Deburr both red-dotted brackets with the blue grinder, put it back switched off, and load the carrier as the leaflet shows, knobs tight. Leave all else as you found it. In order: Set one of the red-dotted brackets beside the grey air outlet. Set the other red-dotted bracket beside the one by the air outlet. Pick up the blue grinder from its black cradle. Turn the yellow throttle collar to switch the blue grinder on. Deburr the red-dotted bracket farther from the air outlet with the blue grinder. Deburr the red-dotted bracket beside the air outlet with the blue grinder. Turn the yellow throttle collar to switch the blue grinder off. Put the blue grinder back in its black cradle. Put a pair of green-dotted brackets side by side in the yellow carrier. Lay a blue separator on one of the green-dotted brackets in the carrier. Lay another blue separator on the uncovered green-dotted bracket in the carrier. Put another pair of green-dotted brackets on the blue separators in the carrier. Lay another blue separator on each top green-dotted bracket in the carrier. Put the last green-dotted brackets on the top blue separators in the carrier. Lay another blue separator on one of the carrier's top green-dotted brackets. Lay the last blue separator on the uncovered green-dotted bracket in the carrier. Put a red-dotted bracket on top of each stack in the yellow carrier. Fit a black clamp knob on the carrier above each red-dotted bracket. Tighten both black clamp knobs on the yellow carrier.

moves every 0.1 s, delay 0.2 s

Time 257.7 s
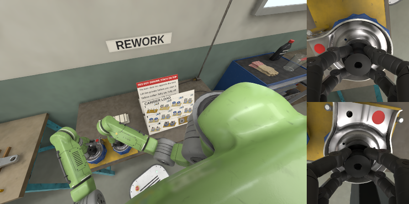C552 R446679309500600500596500528017t519484646i518517645m482515645r482484646e517627281 L401679295500600501485501401015t519515646i518484646m482484645r482516646e444630232

R501500501500558500500i502476489m502479491r502524489 L500500498500557500500i502525488m502523489r502477490e501491498
R501500501500558500500i502476489m502479491r502524489 L500500498500558501500i502525488m502523489r502478490
R501500501500558500500i502476489m502479490r502524488 L500500498500558501500i502525488m502523489r502478490
R501500501501558500500t499514494i502476489m502479490r502524489 L501500498500558501500i502525488m502524489r502478490
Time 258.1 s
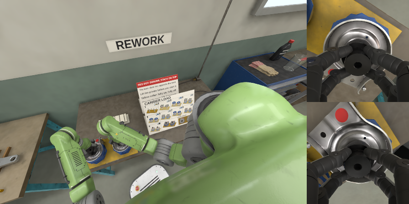C552 R446679309500600500585500447017t519484646i518517645m482515645r482485646e517630281 L401679295501600500417501444015t519515646i518484646m482484645r482516646e444627232

R502500501501558500500i502476489m502479490r502524489 L500500498500558501500i502525488m502523489r502477489
R502500500500558500500i502476489m502479490r502524489 L500500498500558501500i502525488m502523489r502477489
R502500500500557500500i502476489m502479490r502524489 L500500498500557500500i502525488m502523489r502477489
R502500500500558500500i502476489m502479490r502524489 L500500498500558500500i502525488m502523489r502477489
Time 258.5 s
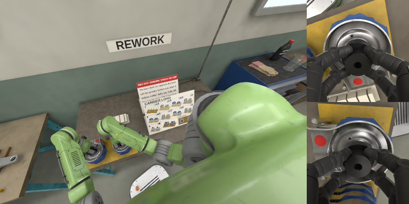C552 R446679309499600500518500402017t519484646i518517645m482516645r482485646e516633281 L401679295500600501403500524015t519515646i518484646m482484645r482516646e445625231

R502500500500558500500i502476489m502479490r502524489 L500500498500558501500i502524488m502523489r502477489
R502500500500558500500i502476489m502479490r502524489 L500500498500558501500i502524488m502523489r502477489
R502500500500557500500i502476489m502479490r502524489 L500500498500557500500i502524489m502523489r502477490e500489499
R502500500500557500500i502476489m503479490r502524489 L500500498500557500500i502524489m502523489r502477490
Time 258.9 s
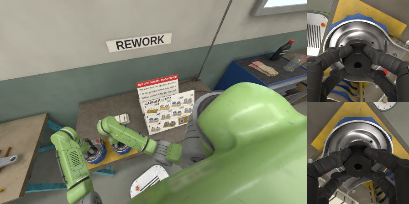C552 R446679309499600500447500415017t519484646i518517645m482516645r482485646e516635281 L401679294500600500443500582015t519515646i518485646m482484645r482516646e445623231

R502500500499558500500i502476489m503479490r502524489 L500500498500558500500t498484493i502524489m502524489r502477490
R502500500499558500500i502476489m503479490r502524489 L500500498500558500500i502524489m502523489r502477489
R502500499500558500500i502476489m503479490r503524489 L500500498500558500500i502524489m502523489r502477489
R502500499500558500500i503476489m503479490r503524489 L500500499500558501500i502524489m502523489r502477489
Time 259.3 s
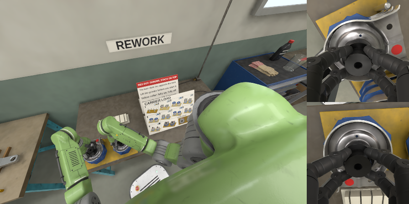C552 R446679309500600500400500492017t519484646i518517645m482515645r482485646e515637281 L401679295500600500532500595015t519516646i518485646m482485645r482516646e445618231

R502500499500558500500i503476489m503479490r503524489 L500500499500558501500i502524489m502523489r502477489
R501500499500558500500i503476489m503479490r503524489 L500500498500558500500i502524489m502523489r502477489
R501500499500547500500i503476489m503479490r503524489 L500500498500547500500i502524489m502523489r502477489
R501499499500525500500i503476489m503479491r503524489 L500500499500526500500i502524489m502523489r502477489
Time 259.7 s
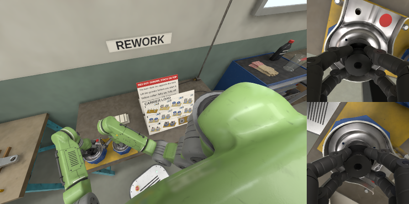C552 R446679309500600500421500561017t519484646i518517645m482515645r482485646e515638281 L401679295500600500587500549015t519516646i518485646m482485645r482516646e445616231

R501499500500508500500i503476489m503479491r503524489 Li502524489m502523489r502477489
Ri503476489m503479491r503524489 Li502524489m502523490r502477490
Ri503476489m503479490r503524489 Li502524489m502523489r502477490
R501500499500499500500t499508497i502486495m502488496r502514495 Lt499491497i501514495m501513495r501487495
